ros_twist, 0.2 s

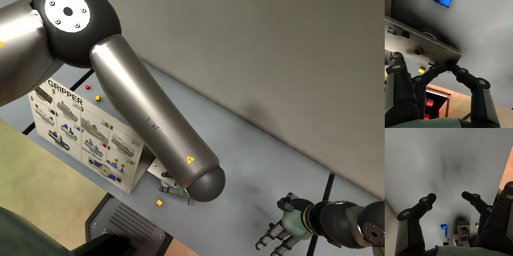R 404 -415 1006, -1 0 -100, -100 1 1, 52, tips 0 -35 145, 23 103 129, 0 34 147, -23 103 129. L 343 -156 945, 1 0 -100, 36 -93 0, 7, tips 0 14 143, 23 -91 139, 0 -11 145, -23 -87 140. Base. Camera 274 -121 1582, 37 10 -93, 51 -85 11

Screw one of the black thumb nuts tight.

right_twist: {linear: {x: 0.000, y: 0.000, z: 0.000}, angular: {x: 0.00, y: 0.00, z: 0.00}}
right_gripper: {position: 0.052}
right_thumb: {thumb_x: 0.000, thumb_y: 0.000, thumb_z: 0.000}
right_index: {index_x: 0.000, index_y: 0.000, index_z: 0.000}
right_middle: {middle_x: 0.000, middle_y: 0.000, middle_z: 0.000}
right_ring: {ring_x: 0.000, ring_y: 0.000, ring_z: 0.000}
left_twist: {linear: {x: 0.004, y: -0.002, z: -0.005}, angular: {x: -0.01, y: 0.04, z: -2.13}}
left_gripper: {position: 0.000}
left_thumb: {thumb_x: 0.000, thumb_y: -0.010, thumb_z: -0.010}
left_index: {index_x: 0.000, index_y: 0.005, index_z: -0.001}
left_middle: {middle_x: 0.000, middle_y: 0.011, middle_z: -0.010}
left_ring: {ring_x: 0.000, ring_y: 0.000, ring_z: 0.000}
cmd_vel: {linear: {x: 0.000, y: 0.000}, angular: {z: 0.00}}
